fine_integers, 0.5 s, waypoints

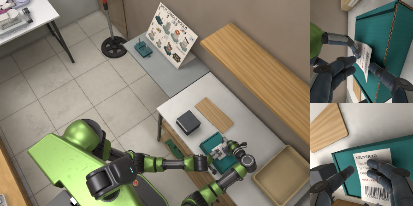R 656 -184 899, 18 37 -91, -32 -85 -41, 23, tips 0 -22 145, 12 19 146, -12 17 146. L 577 -184 909, 86 -18 -48, -47 9 -88, 24, tips 0 23 145, 12 -18 146, -12 -18 147. Base. Camera 74 -147 2271, 32 31 -90, 70 -72 1
65624,-18387,89891,-26815,4992,-1525,2298,0,-2185,14520,1151,1900,14601,-1151,1745,14582,57654,-18359,90906,-14314,17484,-10435,2388,0,2289,14549,1151,-1816,14643,-1151,-1802,14695,0,0,0

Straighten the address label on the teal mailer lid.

65470,-18443,88679,-26817,4993,-1435,4815,0,-2191,14518,1151,3814,15014,-1152,4739,15008,56364,-18163,91042,-14331,17543,-10381,1792,0,1661,14380,1151,-1837,14667,-1151,-1815,14690,-23,-20,-4
